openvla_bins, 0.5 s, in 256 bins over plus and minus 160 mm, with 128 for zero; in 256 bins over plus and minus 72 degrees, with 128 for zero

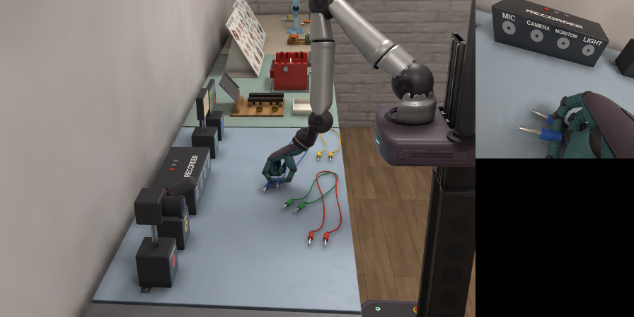R 126 80 1823, -7 99 11, -94 -10 33, 1, tips 18 35 105, 23 57 106, 6 44 71, -10 40 64, -21 39 57. Base. Camera 864, -4 -90 -42

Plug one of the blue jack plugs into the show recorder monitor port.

85 118 128 119 182 138 0 128 130 128 128 127 128 128 128 123 128 128 124 128 129 125 128 128 128
